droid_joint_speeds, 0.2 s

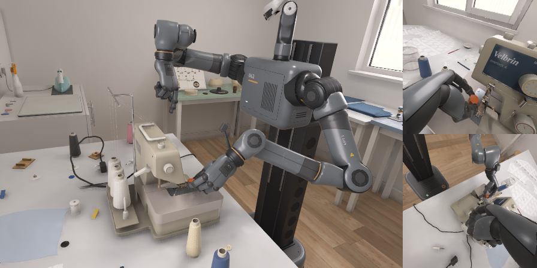R joints 84 53 -53 109 98 -101 -30, 520 -89 1068, 22 -52 -83, -16 82 -55, 0, tips 35 77 95, 30 110 121, 6 40 65, -13 38 60. L joints -7 39 -24 135 4 -66 106, 513 177 864, 41 -60 -68, -72 -67 16, 7, tips 18 -31 123, 25 -62 125, 6 -45 64, -14 -43 56. Torso joints 588. Base. Camera 849 767 1312, -47 -79 -38, -87 49 6

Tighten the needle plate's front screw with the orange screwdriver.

[0.00, 0.01, 0.01, 0.01, 0.01, 0.00, 0.01, 1.00, 0.000, 0.000, 0.000, 0.000, 0.000, 0.000, 0.000, 0.000, 0.000, 0.000, 0.000, 0.000, 0.05, -0.11, -0.12, 0.04, -0.34, -0.27, 0.30, 1.00, 0.000, 0.000, 0.000, 0.000, 0.000, 0.000, 0.000, 0.000, 0.000, 0.000, 0.000, 0.000, -0.001, 0.000, 0.000, 0.00]
